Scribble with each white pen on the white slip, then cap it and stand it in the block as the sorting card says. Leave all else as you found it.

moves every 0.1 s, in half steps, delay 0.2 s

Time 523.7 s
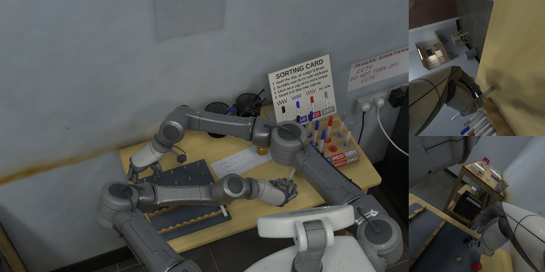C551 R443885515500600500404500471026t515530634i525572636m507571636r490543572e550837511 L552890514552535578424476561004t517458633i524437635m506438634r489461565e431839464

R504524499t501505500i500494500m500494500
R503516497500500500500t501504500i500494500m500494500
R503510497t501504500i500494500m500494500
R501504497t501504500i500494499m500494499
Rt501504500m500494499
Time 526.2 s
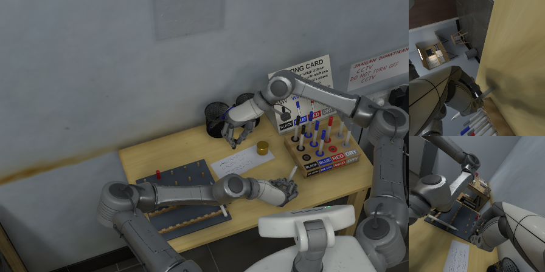C551 R516861536483598492404482478001t517541633i526560635m506557634r489547560e625835520 L552890514552535578424476561004t517458633i524437635m506438634r489461565e430839464

R625484469491504510500t499512496m500496499
R616494447490504513500t499512496
R600504438491504510500t499512495 L499498498
R582508441492502507500t499512496m500496498
R558512451t499512496
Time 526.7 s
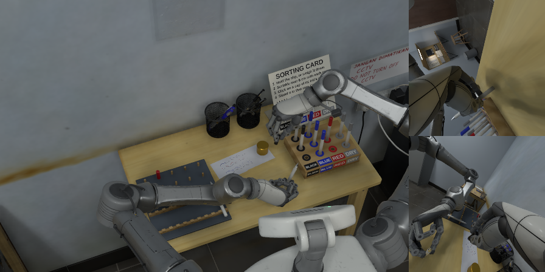C551 R549855532473595487406471483001t517541633i526560635m506557635r489547560e656836505 L552890514552535578424476561004t517458633i524437635m506438634r489461565e430839464

R538512465t499512496e535504464 Le500502500
R520508481t499512496
R509504490t499512496
R502500495t499512496 L499498498
Rt499512496
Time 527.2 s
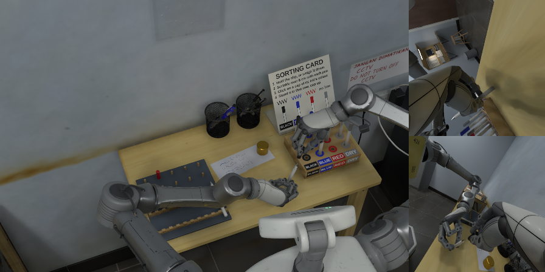C551 R563858522469594484407467485001t517541633i526560635m506557635r489547560e671835491 L552890514552535578425476561004t517458633i524437635m506438634r489461565e430839464

Rt499512495
Rt498512495
Rt498512495
Rt498512496
Rt498512496
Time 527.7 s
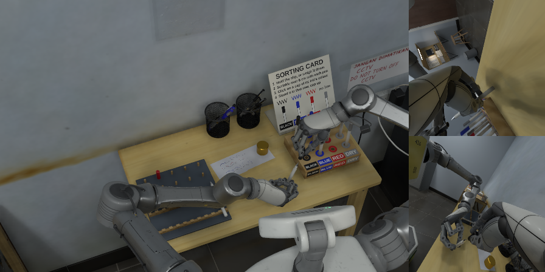C551 R563858521470594484407467485001t517541633i526560635m506557635r489547560e671835491 L552890514552535578424476561004t517458633i524437635m506438634r489461565e430839464

Rt498512496
Rt498512496
Rt498512496
R499498496t498512496
R496498495t498512496
Rt498512496i497491496
Rt498512496
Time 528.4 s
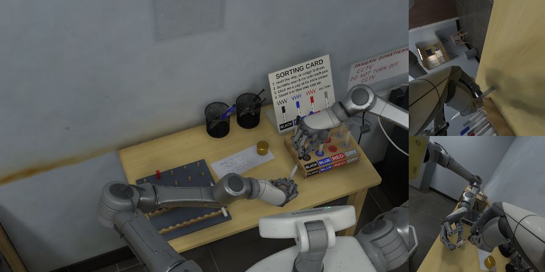C551 R563858521470594484407467484001t517541633i526560635m506557635r489547560e671835491 L552890514552535578424476561004t517458633i524437635m506438634r489461565e430839464

Rt498512495
R499498498t498513496
R501504497500502504500t497512496
R502512495496502512500t497512496
R501518493494500513500t497512496m500497499
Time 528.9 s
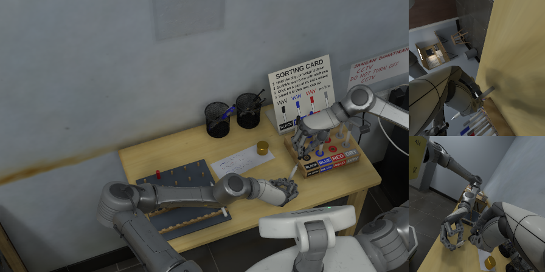C551 R563858521470594484407467484001t517541633i525560635m506557635r489547560e671835491 L552890514552535578424476561004t517458633i524437635m506438634r489461565e430839464

R497522493t497512496
R491524493t497512496
R488524492t497513495
R490522491t497513495
R493520492t497513495
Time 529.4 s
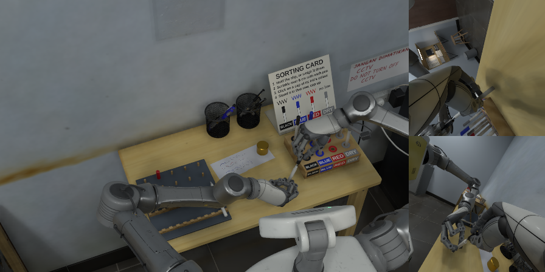C551 R562863520463591481409461486002t517541634i525560635m506557635r489547560e673840489 L552890514552535578424476561004t517458633i524437635m506438634r489461565e430839464

R496514495t496512495
Rt496512496
Rt496512496
Rt496512496
R499498496t496512496
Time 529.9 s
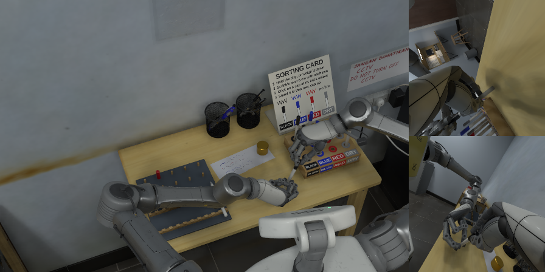C551 R561868519463591481409461486001t517541633i525560635m506557635r489547560e672842489 L552890514552535578424476561004t517458633i524437635m506438634r489461565e430839464

Rt498506498i499495498m500499499
Rt500500499i500499500m500499500
Rt500499500i500501500m500501500
Rm500501500
Rt500499500i500501500m500502500
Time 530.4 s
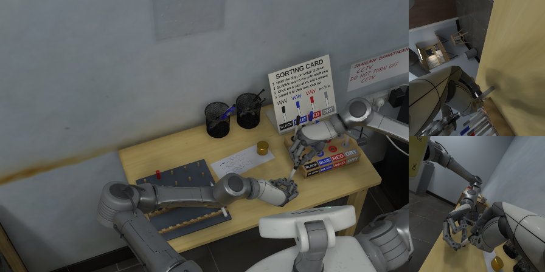C551 R561868519463591481409461486003t517540633i525561636m506557635r489547560e672842489 L552890514552535578424476561004t517458633i524437635m506438634r489461565e430839464

Ri500501500m500502500
Rt499495500i500505500m500506500
Ri500506499m500510500r500498505
Rt499496501i500504500r500499505
Rm501504500r500499506
R500492500501500497500r500499506
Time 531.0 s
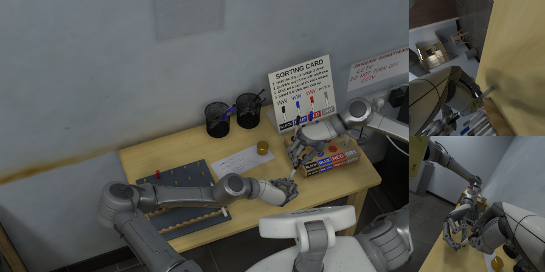C551 R561868519463591481409461486013t516535633i525566635m506564635r489547561e672842489 L552890514552535578424476561004t517458633i524437635m506438634r489461565e430839464

R503480501502500495500t500501500
R508470503503500492500r500498504
R510470504503500492500
R513480506502500495500
R516496509501500497500
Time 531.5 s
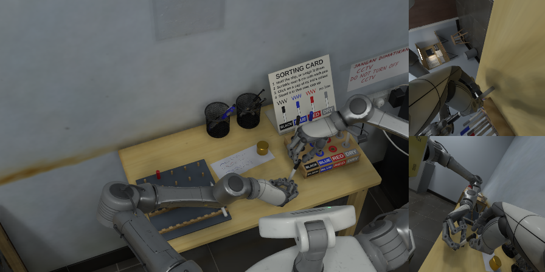C551 R562865520466593483408464485017t516534634i525567635m507568635r489544570e672839490 L552890514552535578424476561004t517458633i524437635m506438634r489461565e430839464

R516506509
R510508504
R500510500
R490514496
R484516493
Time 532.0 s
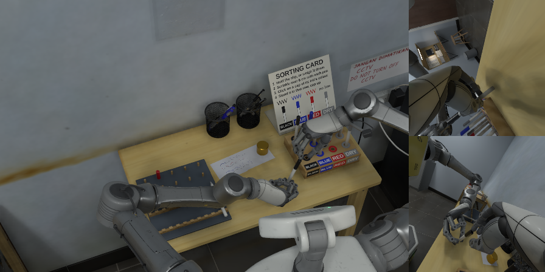C551 R566864522468593483407466486017t516534634i525567635m507568635r489543571e673837489 L552890514552535578424476561004t517458633i524437635m506438634r489461565e430839464

R484518491i501502501
R486518493
Ri502508503
Ri502512504
Ri502514505
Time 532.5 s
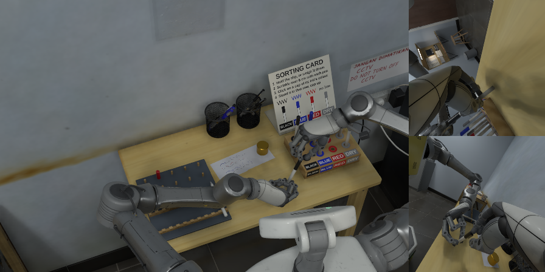C551 R563865522468593483407465486013t516534634i524559632m507568635r489543571e672838490 L552890514552535578424476561004t517458633i525437635m506438634r489461565e430840464

Ri503516505
R500512496i503517505
R511502500i503518505
R513496499i502517504
R506490498
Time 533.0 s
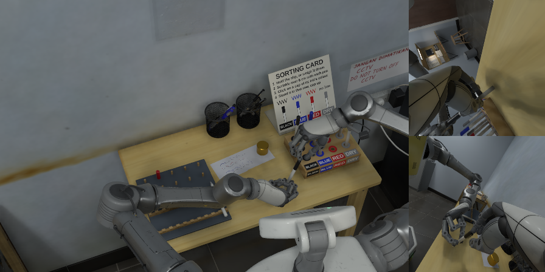C551 R564865522468593483407465486015t516534634i525563634m507568635r489543571e672838490 L552890514552535578424476561004t517458633i525436635m506438634r489461565e430839464

R494486491i501505501
R483486485i499495499
R481496484i499490498
R484508487i498490498
R487520490i499494499
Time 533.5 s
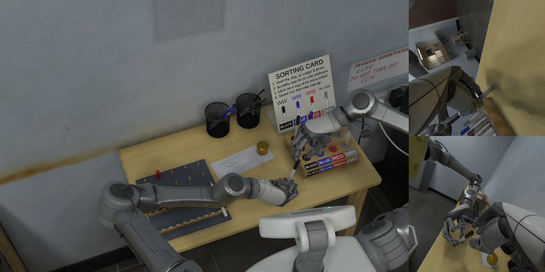C551 R564863521469593483407466485022t516534634i527578638m507568635r489543571e672837490 L552890514552535578424476561004t517458633i524436635m506439634r489461565e430839464

R488528492
R489524494
R494512496
hold
hold
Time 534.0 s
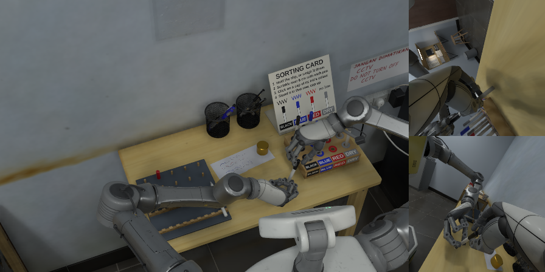C551 R561868519469593483407466485017t516534634i525568636m507568635r489543571e671839491 L552890514552535578424476561004t517458633i524436635m506439634r489461565e430839464

hold
Rt500503500i500496500m500497501 Lt502488495i499506498m500506497
Rt501504500i500494500m500496501 Lt500501500i500501500m500501500
Rt501504500i500494500m500495500 Li500499500m500499500
Rt501504500i500494499m500494499
Rt501504500i500494499m500494499 Lt500499500i500498500m500499500
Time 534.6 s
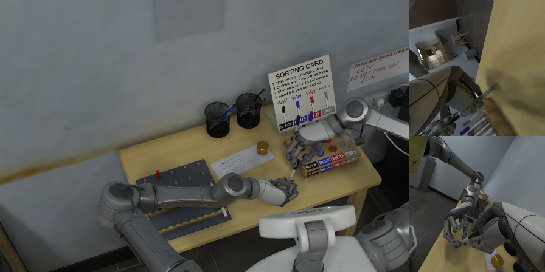C551 R561869519469593483407466485012t516537634i526564636m507566636r489543571e671840491 L552890514552535578424476561006t517459633i524436635m506438634r489461565e430839464

Rt500499500i500499500m500495500 Lt500500499m500499500
Rm500496501 Lt500502500i500497500m500498500
Rt500503499i499498499m499500500 Li500498500
Rt501510497i499495498m499499498r500500499 Lt500501500i500499500
Rt502514496i499493498m499497497r500500497 Lt499503500m500499500r500498503
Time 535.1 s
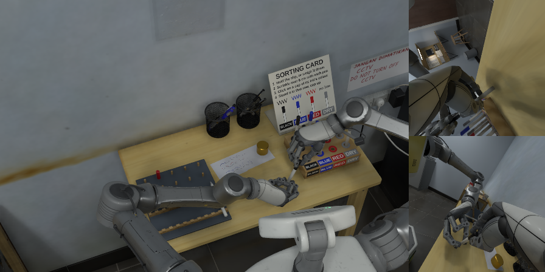C551 R561869519469593483407466485006t516537635i526561636m507558636r489543571e671840491 L552890514552535578424476561010t517461633i524434635m506436634r489461565e430839464

Rt501510497i499495498m500497498 Lt499504501i501501501m501498501r500498504
Rt501509498i498493498r500500497 Li501500500r500498504
Rt501510497i498492497m500497499r500500497 L494492490i501500500r500498503
Rt501510497r500500497 L485482478m500499500r500498502
R503490503t501510497r500501497 L468470470493494499500t500501500r500499502
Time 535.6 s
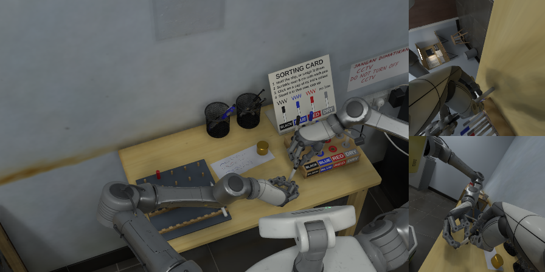C551 R561869519469593483407466485002t517541634i526560636m506557634r489543568e671840491 L552890514552535578424476561016t516465634i525433636m507433635r489459569e430839464

R513476512t500510497r500501497 L451464470476484494500r500499501
R515456516504506490500t500510497m500498499r500501497 L435460479459474490500
R506436509511514474500t500510497r500501497 L424458488448468489500
R500424511517520461500t500511496 L415462491441462487500
R500424526521524455500t501512496i498492497m500497499r500501498 L415470493436460487500
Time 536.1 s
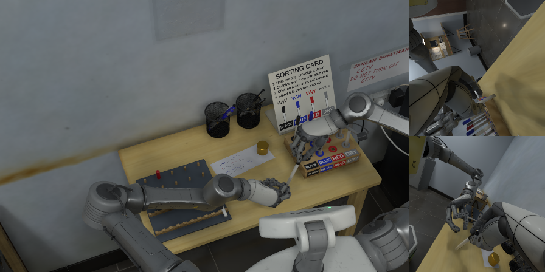C551 R563864522471594485406469487002t517541634i526560636m506557634r489544563e672836491 L542883508545546577417488555018t516467634i526433635m507432635r489457571e422829457

R512444551517520463500t501514495i498491496m500496498r500502499 L418482494436460485500
R531472576t501514495i497490496 L420496494436460485500e469462450
R534502573502502495500t501514495m500495498 L423508492436460487500e476470458
R522522545t501514495 L425518491436462487500e483470464
R509524518t501514495m500496498 L426522489439464488500e491468471
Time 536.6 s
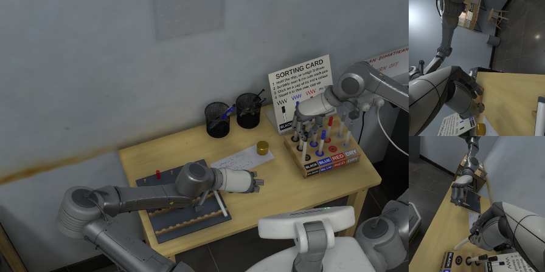C551 R567850533499600500400499500001t517541634i526560635m506557634r489547560e665821496 L519878505529579553404523519018t516467634i526433635m507432635r489456571e412814442

R503514503t500512496i498490497m500497499 L431524489444464488500
R500504500t500510497i499492497m500498499 L447526491456472492500
Rt500510497 L467532494474484495500
Rt500510497 L484528498488492498500
Rt500510497 L495518498
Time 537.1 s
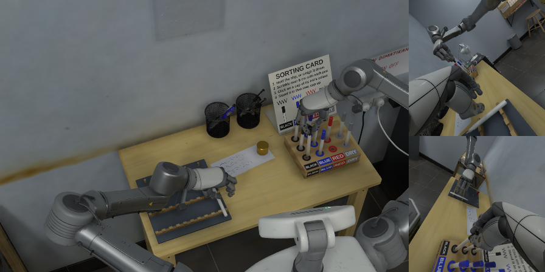C551 R570854540499600500400499500001t517541634i526560636m507557635r489547560e664823497 L501885501529595515409532473018t516467634i526433635m507432635r489456571e409807434

Rt500510497 L499506498
Rt500510497
Rt500510497
Rt500510497
Rt500511497
Rt500511497
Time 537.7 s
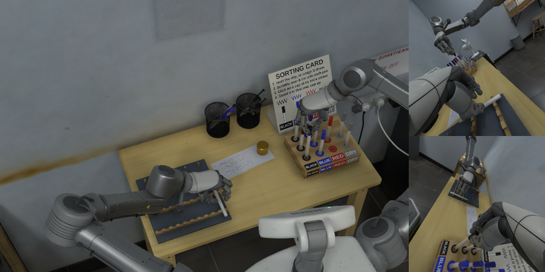C551 R570854540500600500400500500001t517540634i526559635m507557634r489547560e664823497 L499889501529595511411531468018t516467634i526433635m507432635r489456571e408810435

Rt500510497
Rt500510497
Rt500510497
Rt500510497 L497498497
Rt500510497
Rt500510497
Rt500510497
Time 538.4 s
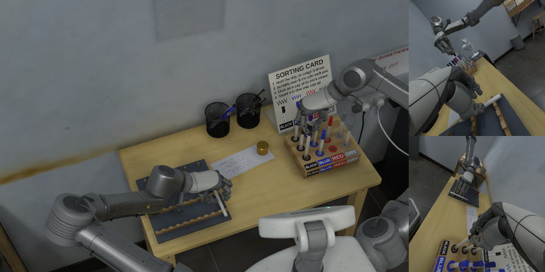C551 R570854540500600500400500500001t517541635i526560635m507557634r489547560e664823497 L499889501529595511410531468018t516467634i526433635m507432635r489456571e408809434

Rt500510497 L499500498498500501500
Rt500510497 L499502498t500499500i500501500m500501500
R503498497t500511497 L499512496t500498500
R506498498t500511496 L499522496t501488497i499505499m500506498r500500498
R504500499t500511496 L497524497t500499500i500501500m500501500r501500500
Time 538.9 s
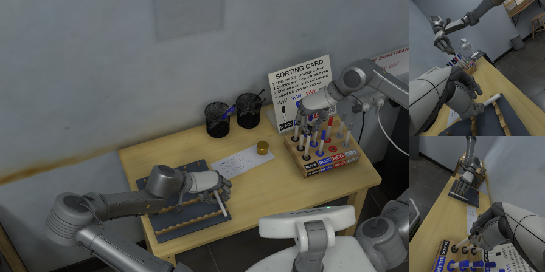C551 R570854540500600500400500500001t517541635i526560635m507557634r489547560e664823497 L499890501529595511410531468017t516466634i526433635m507433635r489456571e408809435

R501504497t500510496 L497520499500500500500t500493498i499503499m500504499r500500499
Rt500510497 L499516498t499505502i501498501m500498501r500500501
R499502498t500510497 L499512498t500497500i500501500m500502500
R499502498t500510497 L499510498t499504502i501498501m500498501
R499502498t500510497 L499508498
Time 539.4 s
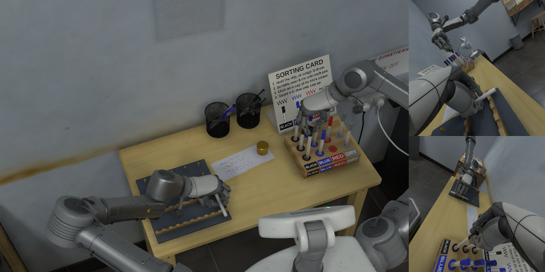C551 R571855540500600500400500500001t517541634i526560635m507557635r489547560e665823497 L499895501529595510410531468010t517462633i525435635m507436635r489456571e408814436

R499502498t500510497 Lt499506501i500499500
R499504498t500510497 Lt499507501
R499504498t500510497m500498499 Lt499508501
R499504498t501510497 Lt498509502
R499506498t501510497 Lt498510502
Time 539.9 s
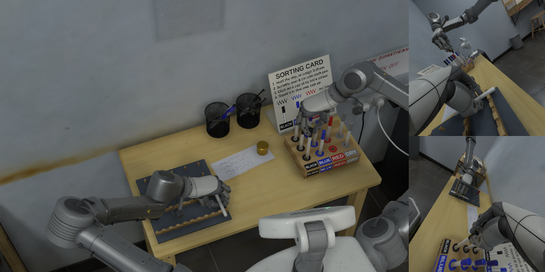C551 R571856540500600500400500500001t517541634i526560635m507557635r489547560e665823497 L498896501529595510410530468010t517460633i526434635m507434635r489456571e408814436

R499506498t501510497 Lt498510503
Rt501510497 Lt498511503
Rt501510497 Lt498512503
Rt501510497 Lt498512503
Rt501510497 Lt498513503
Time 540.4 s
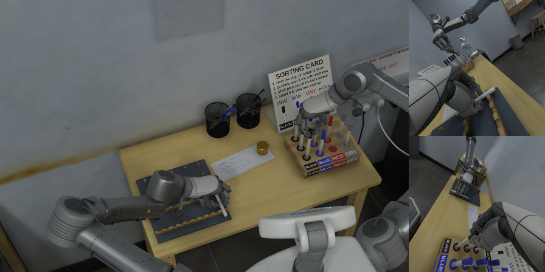C551 R571858540499600500400499500002t517541634i526560635m507557635r489547560e665824496 L499896501529595510410530468010t517461633i526434635m507434635r489456571e408814436

Rt501510497 Lt497514503
R497500499t501510497 Lt499505502i500502500m500503500
R498506501497500499500t501510497 Lt500500501i500504500m500505500
R498510501t501510497 Lt500498501i500505500m500505500
R498512501t501510497 Lt500502500i500501500m500501499
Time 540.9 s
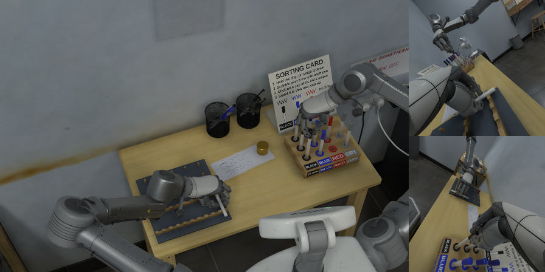C551 R571858540500600500400500500002t517541634i526560635m507557635r489547560e665824496 L499896501529595510410530468009t517461634i526435635m507435636r489456571e408814436

R498512501t501510497 Lt500494498i499505498m500506497r500500499
R500512500498500501500t501510497 Lt502482493i498510496m499511494r500500497
R499512498t501511497 Lt503473488i497515494m499516492
R499512498t501511497 Lt503474488r500500497
R499512498t501510496 Lt502475488i497515494r500500497
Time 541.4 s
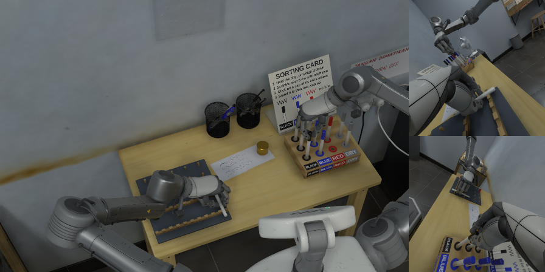C551 R571862541500600498400500500002t517541634i526560635m507557635r489547560e665826497 L499896501529595510410530468005t517458633i526437635m507437635r489456569e408814436

R499512498 Lt502475489r500500497
R499510496 L501498497t502475489r500500497
L501478497t502475489r500499497
L510460504495498498500t502475488r500499497
L531448522484492493500t502475488r500499497
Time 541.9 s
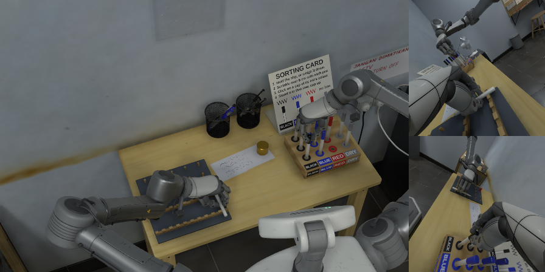C551 R571865541500600498400500500001t517541634i526560635m507557634r489547560e665827497 L499896501529595510410530468004t517457633i525437635m507437635r489456565e408814436

L552448544472486490500t502474488r500499498
L570450562464482484500t502475488
L581454573458480482500t502475488r500498499
L583456577458480482500t502475488
L580460580458478482500t502475488
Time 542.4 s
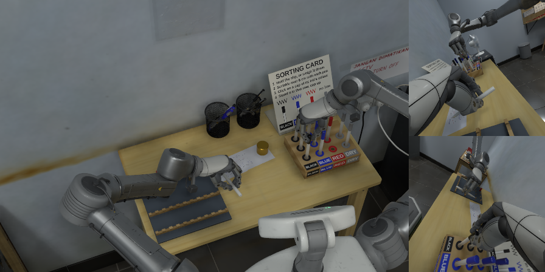C551 R571865541500600498400500500001t517541634i526560635m507557634r489547560e665827497 L511883511537592492417529452004t517457633i525437635m507437635r489455561e417805446

L575466580458478482500t502475488
L565482575461480483500t502475488
R499498498 L549510562468482485500t502475489
L533532545474484489500t502475489
L518542527481488490500t502475489
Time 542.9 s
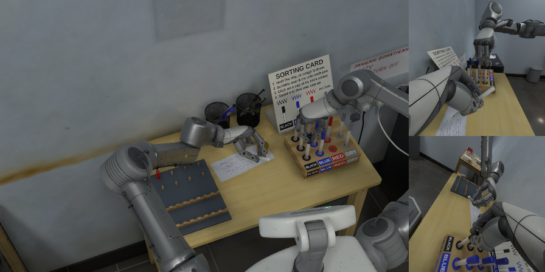C551 R571865541500600498400500500001t517541634i526560635m507557634r489547560e665827497 L531875531554577467431517429004t517457633i525437635m507437635r489453560e441801465

L509536516489492494500t502475488
L502522506t502474488
Lt502474488
L497498497t502474488
Lt502475488
